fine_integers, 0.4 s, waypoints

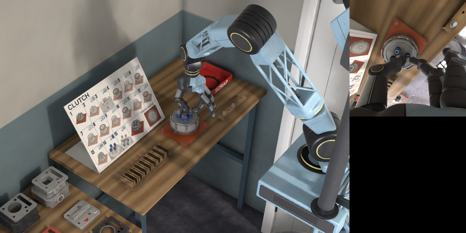R 634 13 114, 0 0 -100, -86 -52 0, 7, tips 0 -16 176, 30 96 176, 0 14 177, -30 96 176. Base. Camera -359 1367 1486, 48 -60 -65, -78 -63 1
63355,1344,11368,-27354,15401,38,680,0,-1598,17613,3034,9560,17623,0,1412,17734,-3035,9563,17562,0,0,0

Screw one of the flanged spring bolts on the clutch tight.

63330,1320,11712,-27398,15301,39,0,0,-1549,17564,3034,9549,17628,0,1318,17690,-3034,9527,17579,-1,1,0
